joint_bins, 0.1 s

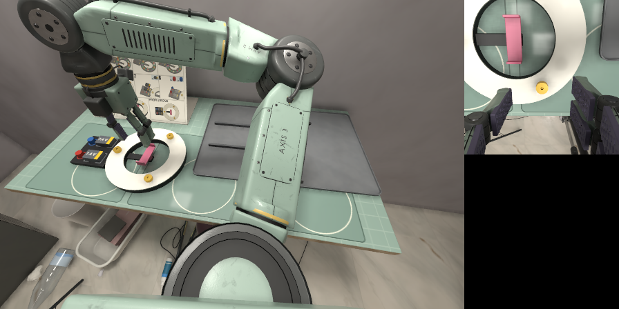R joints 20 111 -70 110 117 -100 -77, 539 271 180, 0 0 -100, -11 -99 0, 60. Torso joints 586. Base. Head 3 52. Camera 231 3 509, 62 3 -79, 5 -100 0

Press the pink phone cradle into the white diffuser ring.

done
